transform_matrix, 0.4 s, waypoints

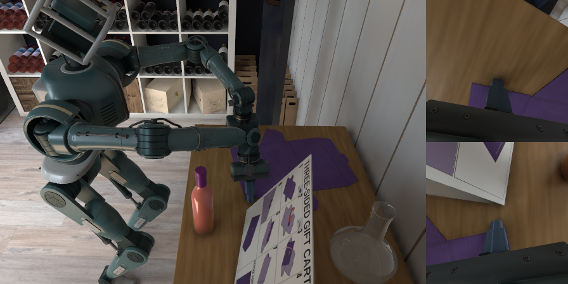R 604 -171 15, 12 -36 -92, -95 -31 0, 0. L 546 102 12, -2 2 -100, 95 32 -1, 0. Base. Camera 608 -881 834, -13 76 -64, 99 16 -1
right matrix: 0.287 -0.951 0.118 0.604 -0.878 -0.310 -0.365 -0.171 0.383 0.001 -0.924 0.015; gripper: 0.000
left matrix: -0.321 0.947 -0.016 0.546 0.947 0.321 0.025 0.102 0.029 -0.008 -1.000 0.012; gripper: 0.000
base: 0.000 0.000 0.000

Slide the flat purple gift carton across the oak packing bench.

right matrix: 0.281 -0.954 0.107 0.592 -0.882 -0.301 -0.364 -0.162 0.379 0.008 -0.925 0.013
left matrix: -0.320 0.947 -0.017 0.540 0.947 0.320 0.020 0.103 0.024 -0.009 -1.000 0.014
base: -0.001 0.000 0.000
